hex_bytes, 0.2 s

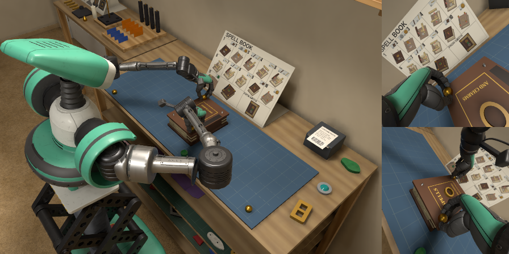R 1 988 1018, -1 100 -2, 36 2 93, 19, tips 15 31 124, 23 65 125, 7 65 125, -9 41 58, -21 40 53. L 60 987 1226, -1 100 0, -83 0 -56, 19, tips 16 -30 124, 24 -63 125, 6 -64 125, -10 -41 59, -21 -39 54. Base. Camera 1081, 0 70 72, 100 0 0

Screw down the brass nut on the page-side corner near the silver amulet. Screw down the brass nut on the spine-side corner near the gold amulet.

8048058027F780ACA9F4C8008008008008008008008008007FA80B7F38008008008077FC8047EF804CACF428008008008008008008008008008017F67F1800800800800800800
